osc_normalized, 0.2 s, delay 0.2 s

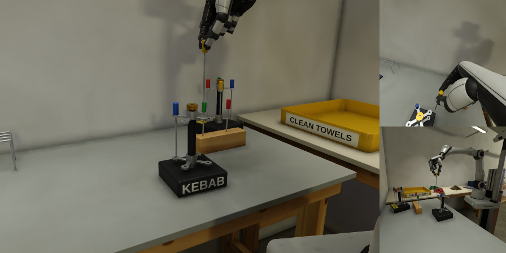R 633 207 386, -8 38 -92, 97 23 1, 2, tips 21 50 176, 22 82 178, 9 64 89, -14 61 79, -31 59 72. Camera -236 371 417, 95 -13 -30, -14 -99 1

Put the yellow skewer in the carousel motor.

[0.002, 0.007, -0.001, -0.003, -0.002, 0.007, 1.00, 0.000, 0.000, 0.000, 0.000, 0.000, 0.000, 0.000, 0.000, 0.000, 0.000, 0.000, 0.000, 0.000, 0.000, 0.000]
